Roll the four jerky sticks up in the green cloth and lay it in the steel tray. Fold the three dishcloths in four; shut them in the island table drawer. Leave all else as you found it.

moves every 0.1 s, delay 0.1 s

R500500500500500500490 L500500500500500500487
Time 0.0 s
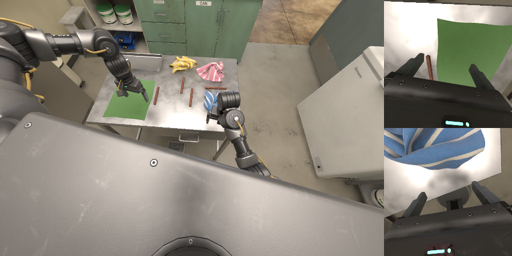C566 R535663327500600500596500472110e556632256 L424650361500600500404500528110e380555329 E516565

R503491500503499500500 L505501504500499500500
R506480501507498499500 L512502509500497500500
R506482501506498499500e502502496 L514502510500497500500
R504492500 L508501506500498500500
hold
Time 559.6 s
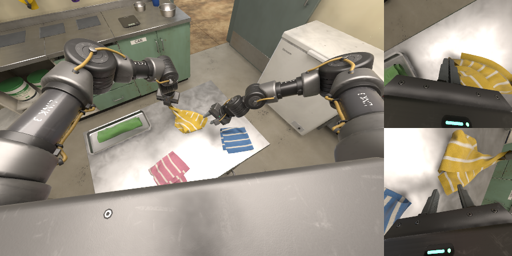C561 R522659353449582524426443535045e609565325 L466653375487595528598517488002e438554323 E493560

R498511501502494505500
R498514501502495505500
R498517501502495505500
R498516501501494504500
R499511501501496503500
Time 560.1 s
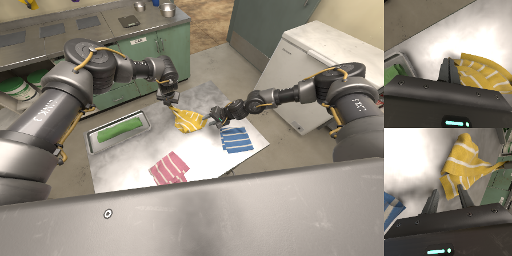C561 R521666353440577520427437525045e609571323 L466653375487595528598517488002e438554323 E493560

R500505501
hold
hold
hold
R495501501
R490501502
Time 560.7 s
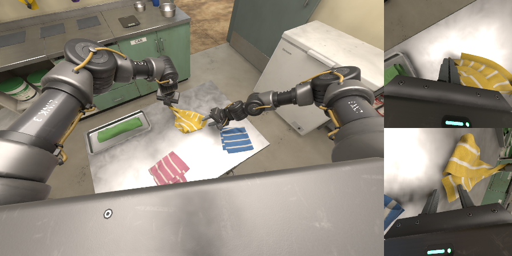C561 R520667353439576520427436524045e609573323 L466653375487595528598517488002e438554323 E493560

R488501503
R489501503
R491501502
R493501501
R496502501
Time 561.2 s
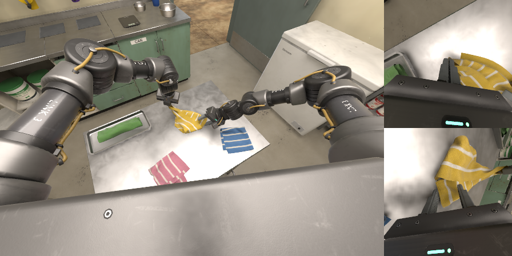C561 R514667354439576520427436524045e605574325 L467653375487595528598517488002e439554323 E493560

R498502501
hold
hold
R501501500500500499491
hold
hold
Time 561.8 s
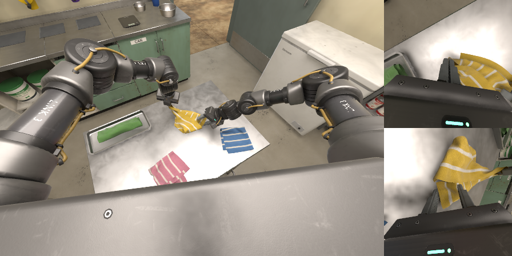C561 R513667354439577520427436524045e603574326 L467653375487595528598517488002e438554323 E493560

hold
R501501500500500501492
hold
R502502500500500500493
R503502500
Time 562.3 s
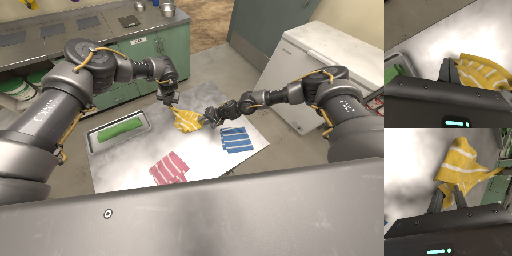C561 R514667354439577520427436524022e604574326 L467653375487595528598517488002e438554323 E493560

R504503500500500500493
R504504499
R504504499500500500494
R505504499
R505504500500500500495
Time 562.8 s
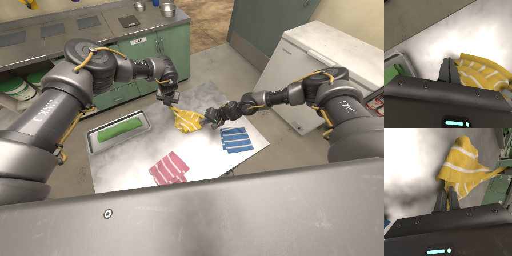C561 R515668354439577520427436524006e605575325 L467653375487595528598517488002e438554323 E493560

R504504500
R503502500e496497503
hold
hold
hold
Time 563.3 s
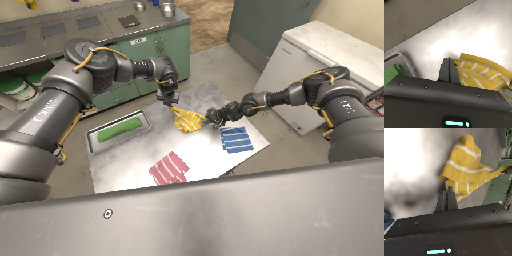C561 R516669354439577520427436524002e605574325 L467653375487595528598517488002e438554323 E493560

hold
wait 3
R501492499498502501500 L501494499501504500500
R501483498495504502500 L501488497502508499500
R501477499494505502500 L500484495502510499500
R500476499494505502500 L500483494502510499500
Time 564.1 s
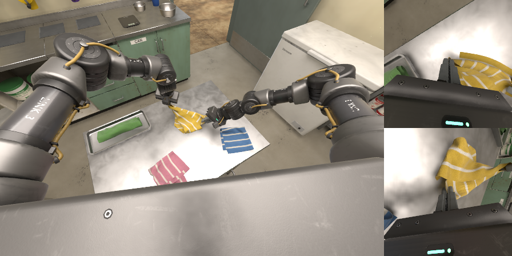C561 R516663353439577519429436530002e607571325 L466649374491595531597516480002e433550323 E493560

R500476498494505502500 L500483494502509498500
R501476498494505502500 L499483495502509498500
R501476499494505502500 L499483494502510499500
R502476499494505502500e503482502 L500482493502511499500
R501475498494506503500e502482502 L500481492502511499500
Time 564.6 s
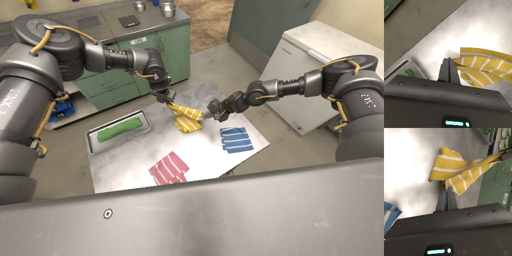C561 R516650352438576517435438543002e611563324 L466640371499593536592515464002e424541322 E493560

R501474498493506503500 L499481491502512498500
R502473498493507503500 L499481490503513498500
R503473498492507502500 L498480489503513498500
R503473498492506502500 L498479489503513498500
R503473497492506503500 L498479488503513498500
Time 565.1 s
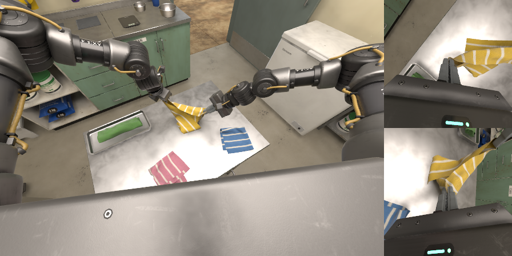C561 R517636351436576515443441558002e615555323 L464629365510591539583514446002e411533318 E493560

R503472497493507503500 L498479487503514498500e471482487
R504472498493507503500 L498478487502514498500e470482485
R504473497492506503500 L498478486502513498500
R504474497492506503500e502481498 L498479486503513498500
R503474498492507503500 L499480486503513498500
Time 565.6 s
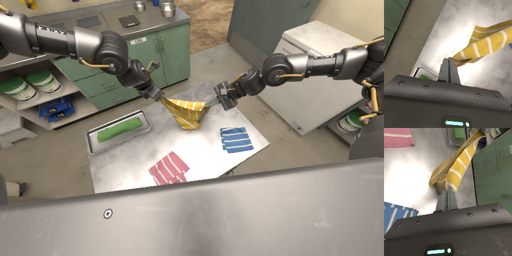C561 R518622349434574512454447571002e620547320 L463618358523589540568515429002e399524312 E493560

R503476498492507502500 L500480487503513498500
R503478496492506502500 L501481487503513498500
R503477497493506503500 L501481487502513499500
R503478497493507503500 L501481487502514499500
R503479497493507503500 L502482487503514498500
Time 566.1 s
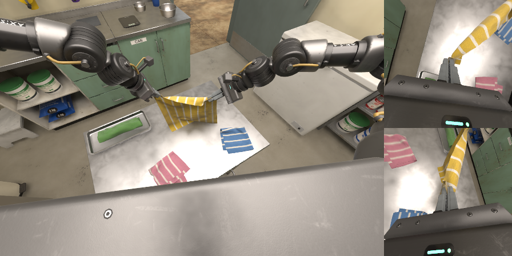C561 R519610348432572511465455582002e624541317 L462608351534586538551517415002e389520306 E493560

R503480497492507503500 L502482486503513498500
R502480497492506503500 L501482486503513498500
R502480497492506503500 L501482486503513498500
R503481496492507502500 L502483486502513498500
R503481496492507502500 L503483486502513498500
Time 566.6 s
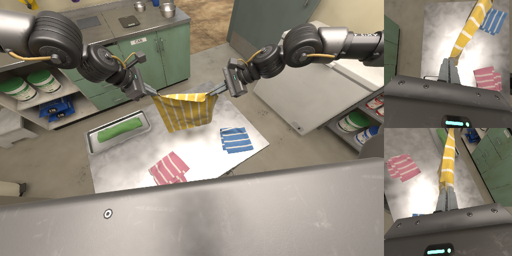C561 R520599346430571509478466591002e627537315 L463598344546582533531520407002e380517298 E493560

R503482496493506503500e499488498 L503483485503513498500
R503483496493506503500 L503483485503514498500e483495481
R503485497493506503500 L503485486502513499500
R502490498495504502500 L502490492502508499500
hold
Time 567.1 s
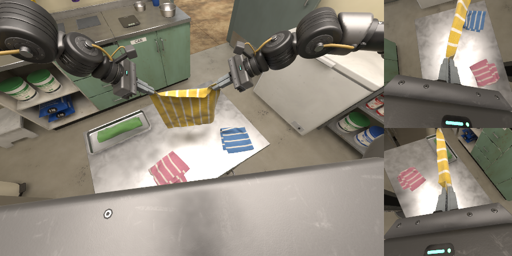C561 R520590344428568509489476596002e629533312 L463590337554580527512524404002e375514293 E493560

hold
hold
hold
hold
hold
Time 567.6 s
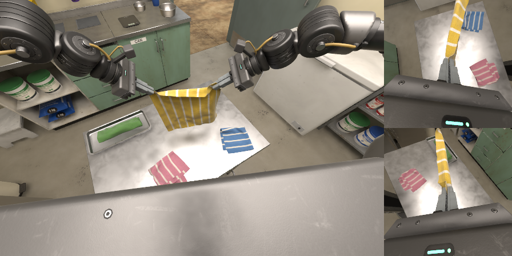C561 R520590344428568508489476596002e629533312 L463590337555579527512525404002e375514292 E493560

hold
hold
hold
hold
hold
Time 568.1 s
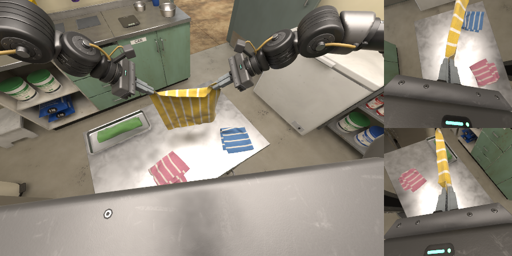C561 R520590344428568508489476596002e629533312 L463590337555579527512525404002e375514292 E493560

R502501500500501500500
hold
hold
hold
hold
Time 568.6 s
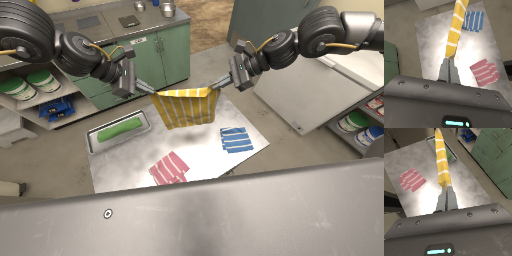C561 R520590344428568509489476596002e629533312 L463590337555579527512525404002e375514292 E493560

hold
hold
hold
hold
hold
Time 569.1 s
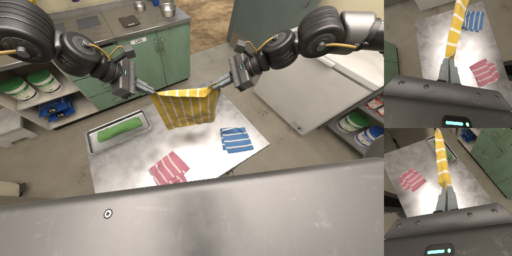C561 R520590344428569509489476596002e629533312 L463590337555579527512525404002e375514292 E493560

hold
hold
hold
R501503495497499504500 L501503494497501499500
R501506490494499508500 L501506489495501498500
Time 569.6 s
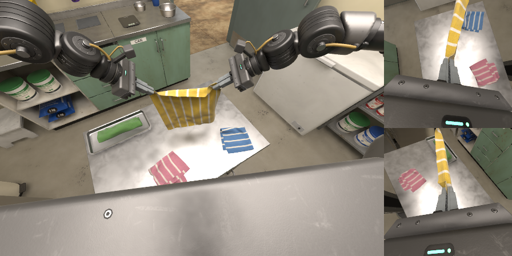C561 R520590343427568508489477597002e630534311 L463590337555579526511523403002e375514292 E493560

R501507487493499510500 L501507486494500497500
R501507487493499511500 L501507487494500497500
R501507487493499511500 L501507487494500497500
R501507487493499510500 L500507487494501497500
R501507487493499510500 L500507487494501497500
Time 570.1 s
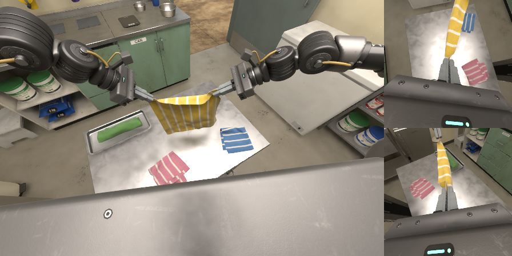C561 R520594336416554499491487599002e635544307 L463593330560578517512513402002e371518291 E493560

R501507487493499510500 L500507487494501497500
R501507487492499511500 L501506486494500497500
R502507487492499511500 L501506487494500497500
R502507488493499510500 L501507487494500497500
R502507488493499510500 L500507487494501497500
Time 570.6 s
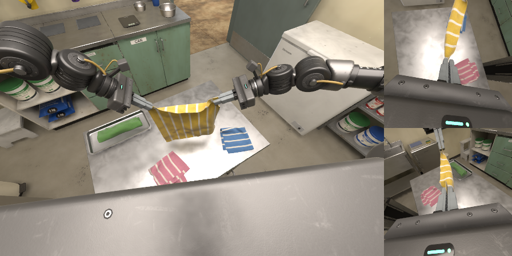C561 R520597330408537492490498600002e639552303 L462597323564576509512502401002e368522289 E493560

R502507488493499510500 L500506487494501497500
R502506488493499510500 L500506488495500497500
R501504492 L501505492497500498500
R501502497498500503500 L501502497
hold
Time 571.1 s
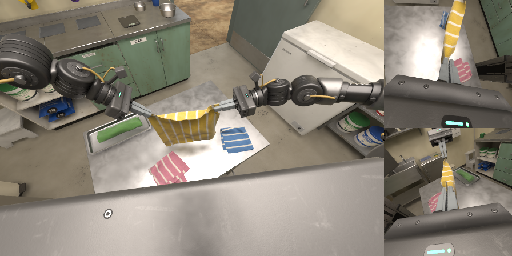C561 R520599325404524488489505599002e640558300 L462599318567574504512495401002e365526287 E493560

hold
hold
hold
hold
hold
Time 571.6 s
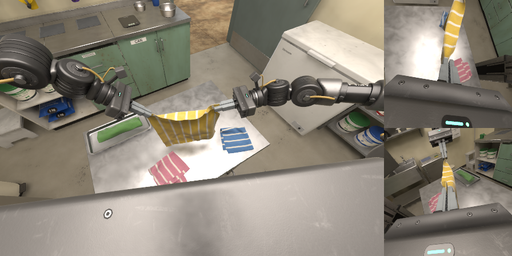C561 R520599325404524488489505599002e640558300 L462599318567574504512495401002e365526287 E493560

hold
hold
hold
hold
hold
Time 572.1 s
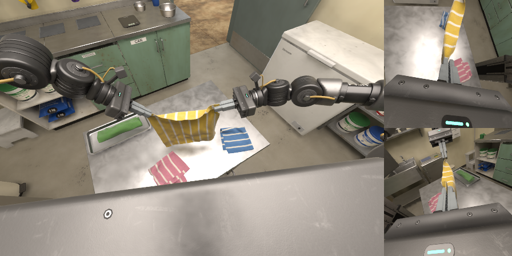C561 R520599325404524488489505599002e640558300 L462599318567574504512495401002e365526287 E493560

hold
hold
hold
hold
hold
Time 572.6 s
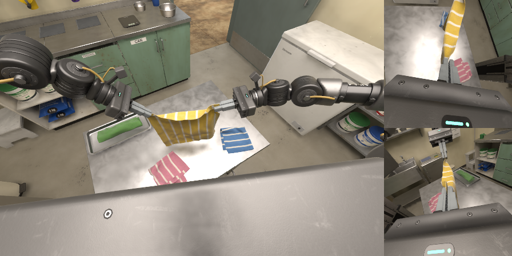C561 R520599325404524488489505599002e640558300 L462599318567574504512495401002e365526287 E493560

hold
hold
hold
hold
hold
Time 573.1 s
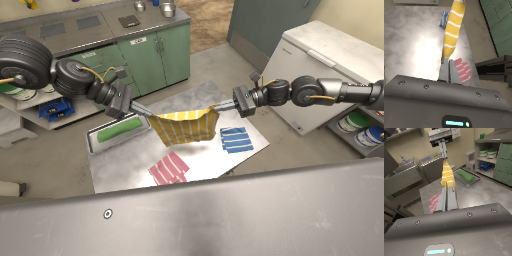C561 R520599325404524488489505599002e640558300 L462599318567574504512495401002e365526287 E493560

hold
hold
hold
hold
hold
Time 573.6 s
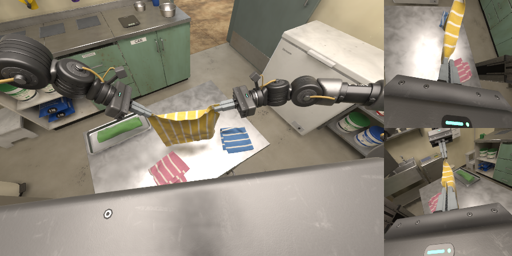C561 R520599325404524488489505599002e640558300 L462599318567574504512495401002e365526287 E493560

hold
hold
hold
hold
hold
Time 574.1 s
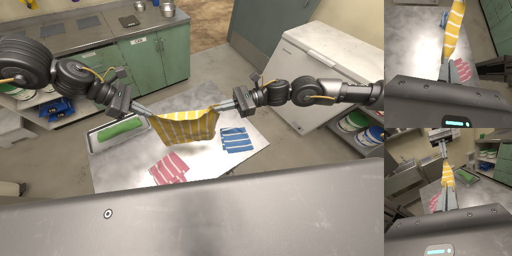C561 R520599325404524488489505599002e640558300 L462599318567574504512495401002e365526287 E493560

hold
R502505502500503500500e497499504 L499505501e496500495
R502508503500506500500 L498509502499500501500e495501496
R502510505500507500500 L497510504
R503510506500508500500 L497511505
R502510507500508500500 L497511506
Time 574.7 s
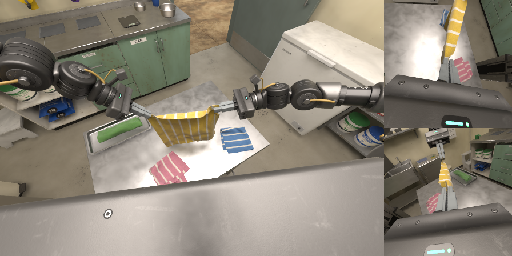C561 R520602326403524495496505600002e641560299 L461602319566575503512494401002e365527288 E493560

R502510507500508500500 L498511508
R500511510 L499511511
R500511514500502499500 L499511514501500500500
R499511519501501498500 L499511519
R499511522501500498500 L498511523
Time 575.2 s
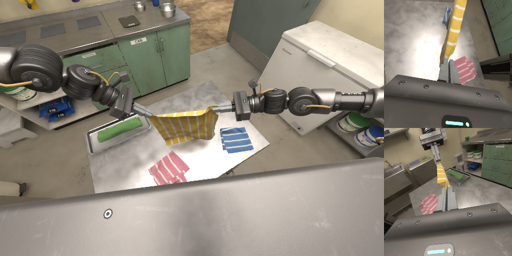C561 R520606331403525504505505600002e639562300 L459607324567574504512495401002e366530291 E493560

R499512524501500498500 L498511523501500501500
R499513524500500498500 L498512523
R499514522500500498500 L499513522
R499515521501501497500 L498515520501500500500
R499516521501501497500 L498516519
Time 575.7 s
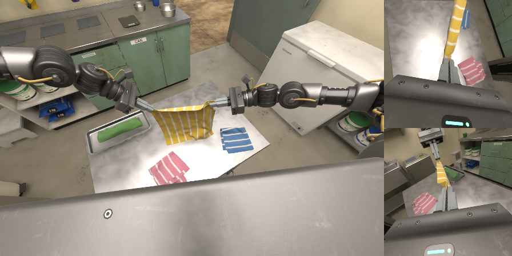C561 R519612343404528504505504600002e634565306 L458613336566575505511496401002e370534295 E493560

R498517520501500497500e484501516 L498517519
R499519520500500497500 L498518520
R499520519500500497500 L498520519e506510507
R499521519500501497500 L499520519501500501500e506510507
R500521519501501497500 L499521518e506512507
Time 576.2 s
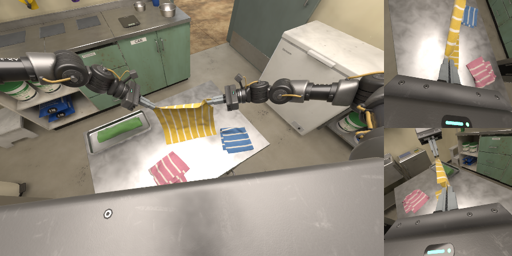C561 R518621352406533504505502600002e627567312 L457622345566575505511497401002e375540300 E493560

R500522519501500497500 L499522518501499500500e505514506
R499524519501500497500 L498524518501499500500
R499525519500500497500 L498525519
R499525518500501497500 L498525519501500501500
R499526518501501497500 L498526518
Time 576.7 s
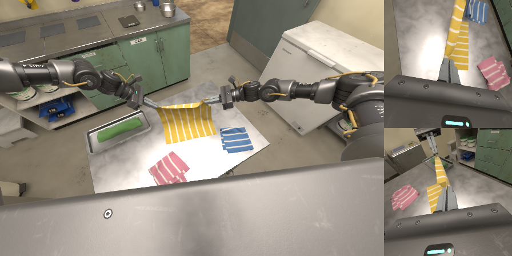C561 R516632362408538504505501600002e619572318 L456633355566575507512499401002e381548305 E493560

R500526517501501497500 L498525516
R500517511 L499517510
R501508505500500499500
L501501501501500500500
L501500499
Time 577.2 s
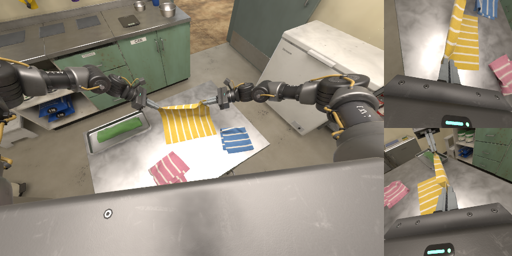C561 R516641367409541505505500600002e614575320 L455641360566575507512499401002e385553307 E493560

hold
hold
hold
hold
hold
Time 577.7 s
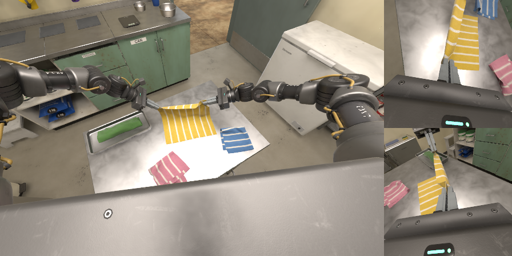C561 R516641367409541505505500600002e614575320 L455641360566574508511500401002e384553307 E493560

R503502497505497498500 L502500496502501502500
R504503495509493496500 L504501492504502504500
R505504494512491495500 L505503490505502505500
R504504494512491495500 L505504490505502505500
R504505493512491495500 L505505490504503505500
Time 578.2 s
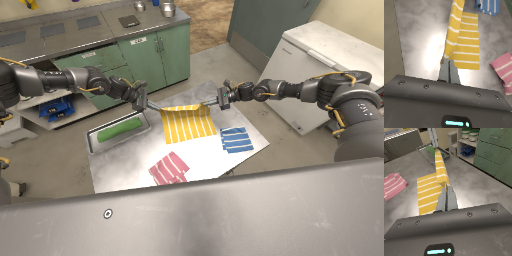C561 R517641365411545502496488599002e613572321 L456642357563577511509506401002e384551307 E493560

R505506494512491495500e494488507 L506505490504503505500
R505507493512491495500e495487506 L506505489505502505500
R505506493512491495500e495488506 L506505489505502505500e495501496
R505506492512491495500e496490505 L505506489505503505500e494504496
R506506493512491496500e496490505 L506506489505503505500e495505496
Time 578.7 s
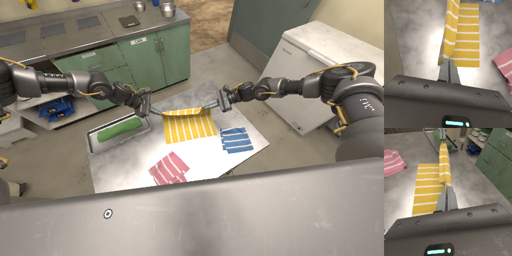C561 R518644362415553498478468592002e612567323 L459644352557581515504515401002e383551307 E493560

R506508492511491495500e496491504 L506507488505503505500e494504497
R506508492511491495500e496491504 L506507488505502505500
R506509491512491495500 L507508487505502505500
R506510490512491495500 L507509486505502505500
R506511490512491495500e499499501 L507510486505503505500
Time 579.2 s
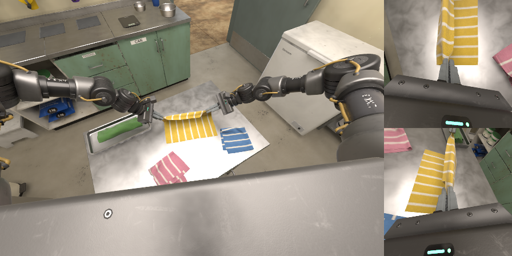C561 R521648357420560497461453579002e612563324 L462648345551584520498524403002e384553307 E493560

R506511490512491495500e501501500 L507511487505503505500e498510497
R507512491512491495500e501502499 L507512487506503505500e496516496
R507512491512491495500e501503499 L506512487505502505500e496515496
R506512491512491495500 L506512487505502505500
R505512491512491496500 L505512488505502505500
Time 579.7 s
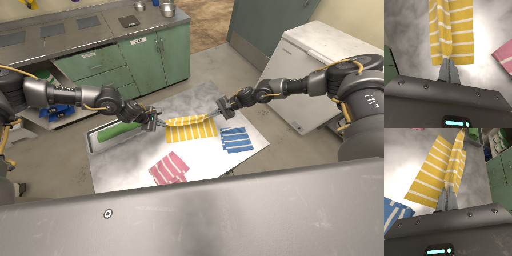C561 R523653352427568498445442561002e614564323 L464653339545586526492532406002e385558307 E493560

R505512492511491496500e497503501 L505512489505502505500
R505512492510492496500e501505498 L505512490505502505500
R505512492510493496500 L505513490504502504500
R505513492510493496500 L505513490504502504500
R505513493510492495500 L505513490504502504500
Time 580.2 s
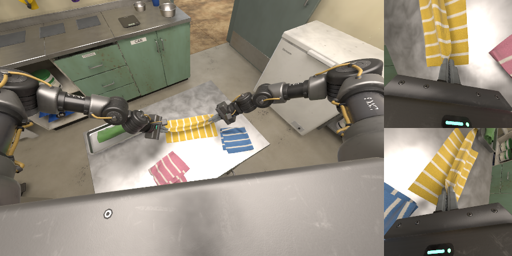C561 R525659348432573501433437540002e615566322 L466659333539587531486539409002e389563309 E493560

R504513494510492495500 L505513491505502504500
R504513493510492496500e497506500 L504514492505502505500
R504514493510493496500e500511497 L503514492504502505500
R505514493511493496500 L504514492504502504500e498518494
R504514494510493496500 L504514493504502504500e494523490
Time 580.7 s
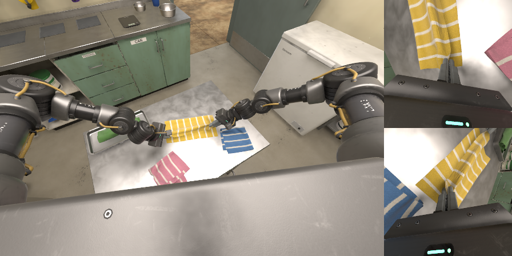C561 R527665344437578506424438519002e615570321 L468666329534587537480545413002e393571309 E493560

R503509496506495498500 L502509496e493517491
hold
R501502500
hold
hold
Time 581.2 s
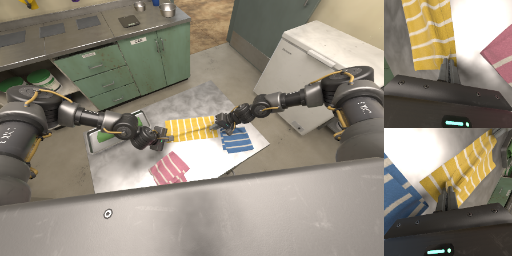C561 R527668343439579508422438510002e615571321 L469669327532586539477547415002e392575308 E493560

R502498497 L502498499
R503495495 L503496499501501501500
R503495494 L503496498
R503497494
R502500494 L502500498
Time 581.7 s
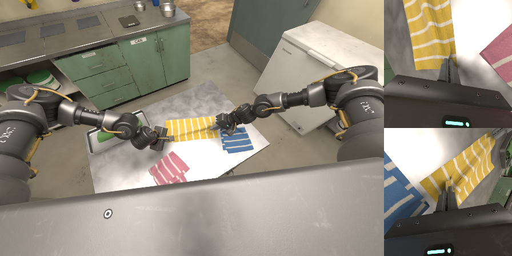C561 R528666341439579508422438510002e616569320 L469667326532586539476547415002e393574308 E493560

R502502495
R502503495 L502502498
R502504496 L502503498
R502506496 L502505498
R502507497 L501506499
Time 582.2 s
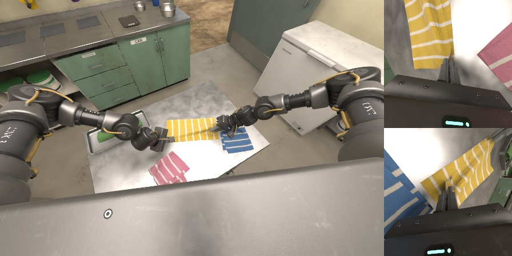C561 R528667338439579508422438510002e617571319 L470668325532586539476547415002e393575308 E493560

R502506498 L501505500
hold
hold
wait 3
L500500500
hold
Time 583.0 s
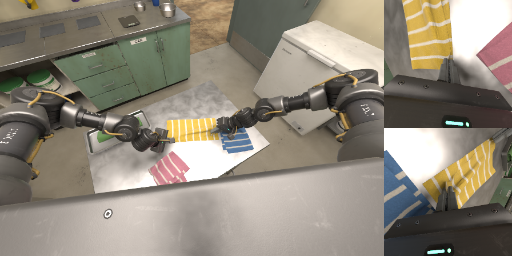C561 R529668337439579508422438510002e617571319 L470669325532586539476547415002e393576308 E493560

hold
hold
R501501500500500500510 L501500500500500500510
R501501500500500500506 L501500500500500500507
hold
R501500501
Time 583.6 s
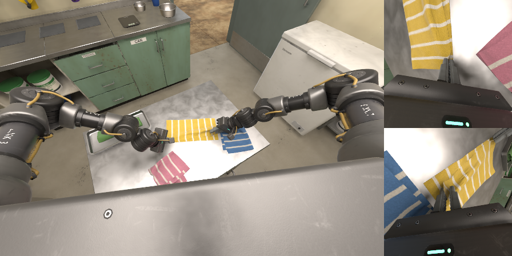C561 R529668337439579508422438510006e617571319 L470669325532586539476547415009e392576307 E493560

R501500501500500500497
hold
R501501500500500500506
hold
R501501500500500500509 L501500500500500500506
